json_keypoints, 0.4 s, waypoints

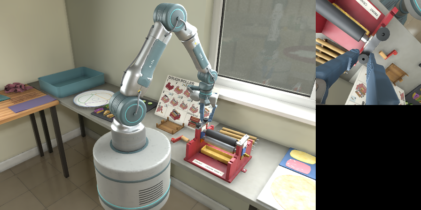R 45 -453 189, 1 0 -100, 79 61 0, 25. Base. Camera -828 380 838, 77 -48 -43, -53 -85 0
{"arm": {"points": [44.0, -453.0, 308.7, 27.0, -466.9, 188.6, 62.3, -439.7, 188.7]}, "base": [0.0, 0.0, 0.000]}

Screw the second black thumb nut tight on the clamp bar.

{"arm": {"points": [47.1, -465.1, 309.4, 30.4, -461.0, 189.4, 64.2, -469.2, 189.4]}, "base": [0.0, -0.1, 0.000]}
